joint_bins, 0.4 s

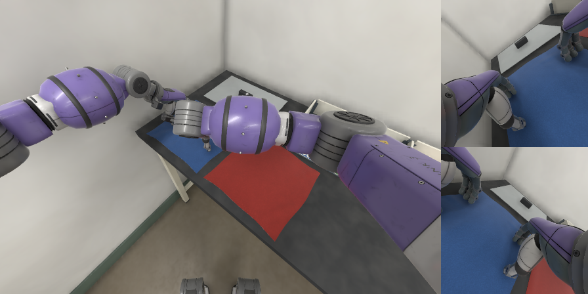R joints 93 10 -87 92 30 -103 109, 520 20 18, 0 -1 -100, 85 -53 1, 59, tips 15 10 124, 21 84 126, 4 84 125, -13 84 122. L joints 96 40 -80 75 77 -44 -4, 632 151 18, 0 0 -100, -79 62 0, 59, tips 15 -10 124, 21 -84 125, 4 -84 125, -12 -84 122. Torso joints 399. Base. Head 0 54. Camera 170 0 468, 58 0 -81, 0 -100 0

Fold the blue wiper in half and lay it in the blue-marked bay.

127 128 128 127 127 129 128 156 128 128 128 128 128 128 128 128 128 128 128 128 127 128 128 127 128 129 128 157 128 128 128 128 128 128 128 128 128 128 128 128 128 128 128 128 128 128
